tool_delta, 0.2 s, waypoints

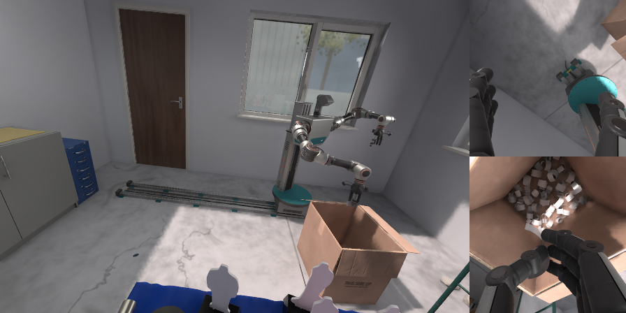R 891 691 1051, 4 100 -7, 57 3 82, 0, tips 0 -8 144, 23 2 145, 0 6 146, -23 1 145. L 1374 419 1657, 0 100 0, -82 0 -58, 126, tips 0 76 145, 23 -74 147, 0 -74 147, -23 -74 147. Base. Camera 1342, 4 38 93, 100 -10 0

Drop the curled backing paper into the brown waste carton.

R500496553504494500500t500504499i500499500m500491496r500501500 L500500500
